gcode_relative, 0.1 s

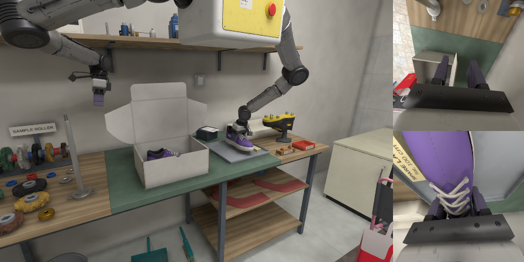R 287 -404 81, 26 -4 -97, 15 99 0, 51. L 484 324 359, 4 17 -99, 98 -20 0, 40. Base. Camera -480 517 499, 75 -58 -30, -61 -79 -1

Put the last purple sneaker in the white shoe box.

T1 G91 G1 X-7.6 Y14.0 Z20.0 A-0.2 B0.0 C2.8 S42.0
